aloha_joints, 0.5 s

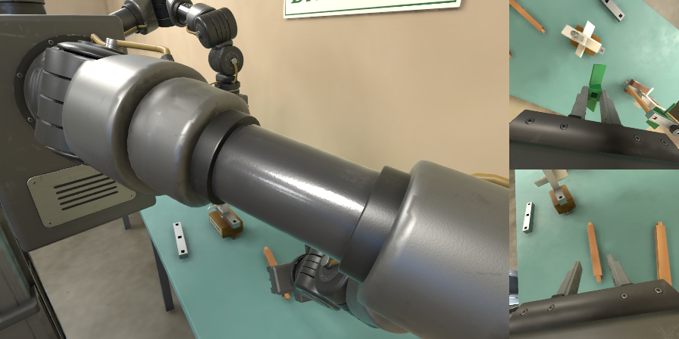R joints 68 74 -124 128 -2 -8 -131, 345 -256 60, 31 68 -67, 91 -41 0, 47. L joints 113 13 -108 112 -70 16 14, 464 92 251, 1 0 -100, -11 99 0, 22. Torso joints 738. Base. Camera -1 -584 531, 57 70 -43, 77 -64 -2
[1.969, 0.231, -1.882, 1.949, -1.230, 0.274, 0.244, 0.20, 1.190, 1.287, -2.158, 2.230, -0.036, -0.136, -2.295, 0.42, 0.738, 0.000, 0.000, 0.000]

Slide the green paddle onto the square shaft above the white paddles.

[2.107, 0.100, -1.789, 2.103, -1.154, 0.372, 0.315, 0.16, 1.194, 1.287, -2.157, 2.233, -0.041, -0.139, -2.291, 0.42, 0.738, 0.000, 0.000, 0.000]
